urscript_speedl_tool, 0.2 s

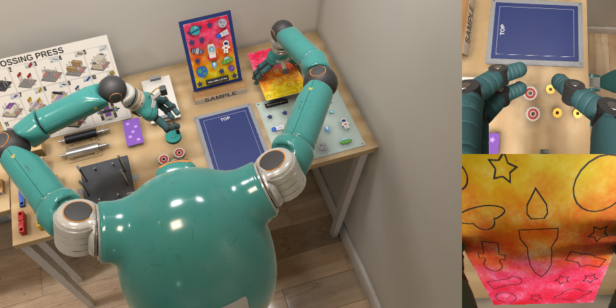R 107 1340 1159, -3 99 11, -96 0 -27, 126, tips 0 -83 140, 12 83 140, -12 83 140. L -220 1164 843, 56 81 15, 26 0 -97, 26, tips 0 22 145, 12 -21 146, -12 -21 146. Base. Camera 1381, -4 85 53, 100 4 0

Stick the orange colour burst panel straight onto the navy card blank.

speedl(in_tool([0.028, 0.005, -0.008, 0.00, 0.00, 0.00]), a=5) # right
rq_move(0) # right
set_thumb([0.000, 0.000, 0.000]) # right
set_index([0.000, 0.000, 0.000]) # right
set_middle([0.000, 0.000, 0.000]) # right
speedl(in_tool([0.000, 0.000, 0.000, 0.00, 0.00, 0.00]), a=5) # left
rq_move(202) # left
set_thumb([0.000, 0.000, 0.000]) # left
set_index([0.000, 0.000, 0.000]) # left
set_middle([0.000, 0.000, 0.000]) # left
set_base([0.000, 0.000, 0.00])
